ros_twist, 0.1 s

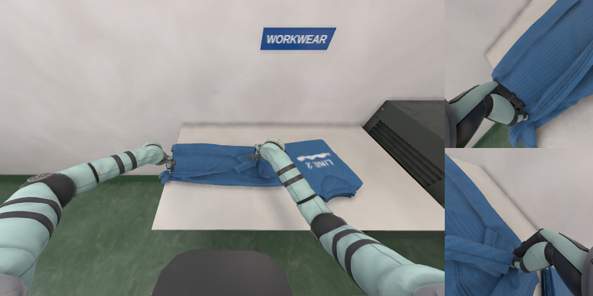R 571 -174 107, 4 0 -100, 100 1 4, 0, tips 13 32 105, 18 42 106, 4 40 105. L 530 264 51, -26 0 -97, -97 0 26, 0, tips 12 -31 105, 18 -44 106, 4 -44 105. Base. Head 0 45. Camera 91 1 688, 68 0 -73, 0 -100 0

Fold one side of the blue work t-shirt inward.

right_twist: {linear: {x: 0.013, y: 0.002, z: -0.005}, angular: {x: 0.00, y: 0.00, z: 0.00}}
right_gripper: {position: 0.000}
right_thumb: {thumb_x: 0.000, thumb_y: 0.000, thumb_z: 0.000}
right_index: {index_x: 0.000, index_y: 0.000, index_z: 0.000}
right_middle: {middle_x: 0.000, middle_y: 0.000, middle_z: 0.000}
left_twist: {linear: {x: 0.000, y: 0.000, z: 0.000}, angular: {x: 0.00, y: 0.00, z: 0.00}}
left_gripper: {position: 0.000}
left_thumb: {thumb_x: 0.000, thumb_y: 0.000, thumb_z: 0.000}
left_index: {index_x: 0.000, index_y: 0.000, index_z: 0.000}
left_middle: {middle_x: 0.000, middle_y: 0.000, middle_z: 0.000}
cmd_vel: {linear: {x: 0.000, y: 0.000}, angular: {z: 0.00}}
head: {pan: 0.00, tilt: 0.00}
